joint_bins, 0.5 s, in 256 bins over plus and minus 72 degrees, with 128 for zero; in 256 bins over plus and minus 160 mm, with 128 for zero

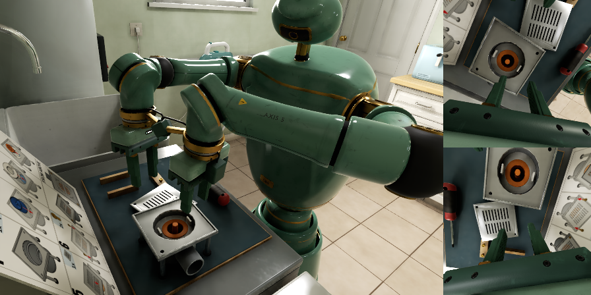R joints 106 8 -79 70 -128 119 89, 568 4 137, 1 11 -99, 91 40 5, 40. L joints 118 36 -95 99 138 -104 23, 518 131 140, 1 -13 -99, -95 -30 3, 40. Torso joints 232. Base. Camera 753 494 499, -55 -68 -48, -81 59 8

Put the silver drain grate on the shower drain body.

126 136 113 128 131 120 60 93 144 98 109 139 127 150 214 92 128 128 128 128
